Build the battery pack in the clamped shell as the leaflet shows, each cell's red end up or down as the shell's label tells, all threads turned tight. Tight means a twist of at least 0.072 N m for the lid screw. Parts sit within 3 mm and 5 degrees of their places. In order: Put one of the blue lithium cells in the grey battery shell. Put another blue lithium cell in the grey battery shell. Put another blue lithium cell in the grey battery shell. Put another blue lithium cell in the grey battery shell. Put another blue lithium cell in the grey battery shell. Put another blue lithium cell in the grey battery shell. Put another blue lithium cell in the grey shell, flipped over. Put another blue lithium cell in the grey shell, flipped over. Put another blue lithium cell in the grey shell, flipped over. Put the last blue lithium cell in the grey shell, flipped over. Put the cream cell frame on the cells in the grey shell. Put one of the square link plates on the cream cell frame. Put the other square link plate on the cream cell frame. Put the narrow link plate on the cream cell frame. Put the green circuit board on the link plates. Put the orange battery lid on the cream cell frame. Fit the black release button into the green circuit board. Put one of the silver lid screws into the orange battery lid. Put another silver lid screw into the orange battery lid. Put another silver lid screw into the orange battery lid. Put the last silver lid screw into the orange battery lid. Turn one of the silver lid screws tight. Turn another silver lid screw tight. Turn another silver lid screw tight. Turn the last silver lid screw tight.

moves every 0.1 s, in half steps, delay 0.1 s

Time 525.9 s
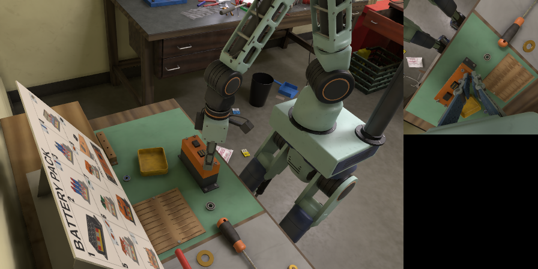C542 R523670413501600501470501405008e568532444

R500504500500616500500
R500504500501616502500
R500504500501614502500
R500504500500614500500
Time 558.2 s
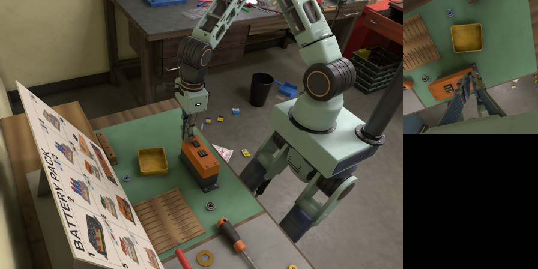C542 R506670439500600501477499597008e555551493

R501504497500614500500
R502504496502616499500
R502504496502618499500
R501504497500618500500
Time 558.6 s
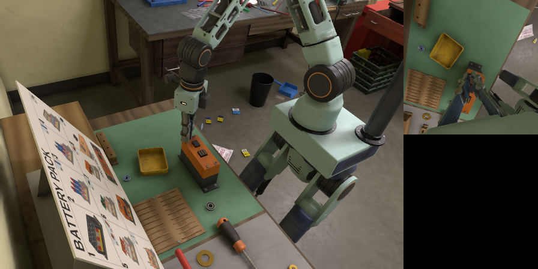C542 R506670439501600501558498582008e557544482

R501504497500618500500e507476455
R501504497500618500500
R501504497502618499500
R501504497502616499500
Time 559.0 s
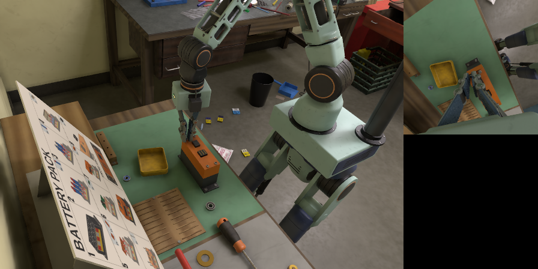C542 R506670439501600501598499520008e559540475

R501504497500614500500e503488465
R501504497500616500500
R501504497500618500500
R501504497500616500500
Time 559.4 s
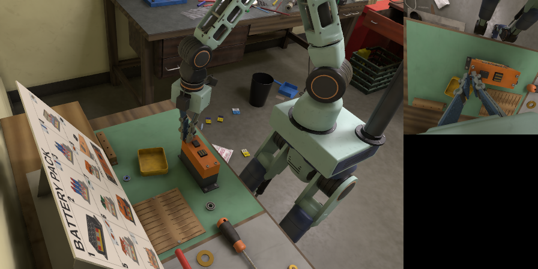C542 R506670439501600501572500431008e561536465

R501504497500616500500
R501504497502616499500e502496473
R501504497502616499500
R501504497500618500500
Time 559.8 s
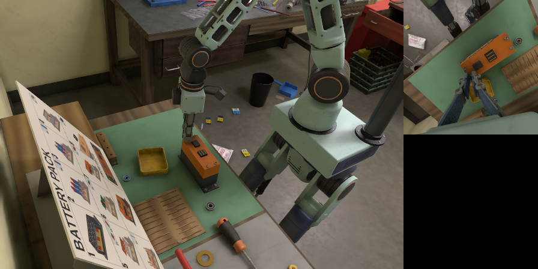C542 R506670439501600501496501400008e561535458

R501506497501618502500
R501506497501616502500
R499506498500616500500
R500506500500618500500e498500482
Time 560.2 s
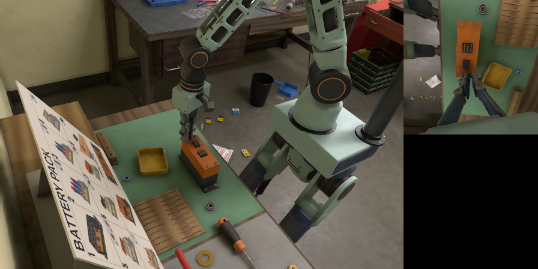C542 R507669439501600501422501438008e562534452

R500506500501616502500
R500506500501616502500
R500506500500618500500
R500506500500618500500
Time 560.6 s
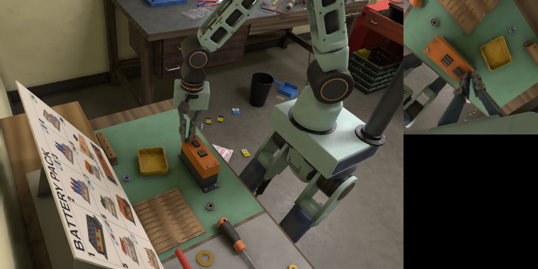C542 R507669439501600501402501518008e563534448

R500506500501618502500
R500506500501616502500e500502481
R500506500500608500500
R500504500500570500500
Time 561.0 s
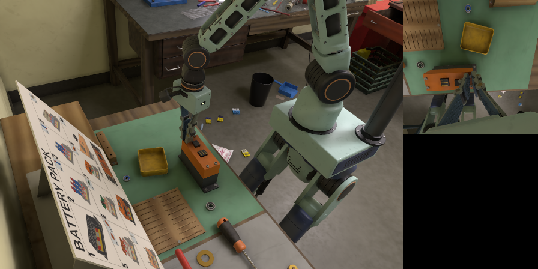C542 R507669439501600501449500586008e564534443

hold
hold
hold
R499504498500502500510
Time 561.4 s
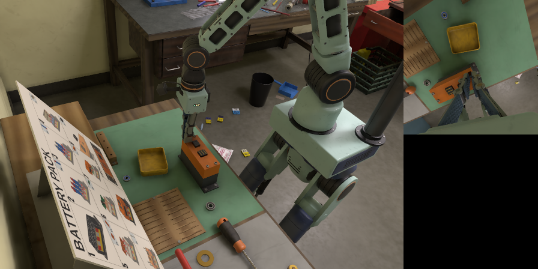C542 R507670439501600501467500594008e564534443

R499504498500502500506
hold
R499506498500500500497
hold
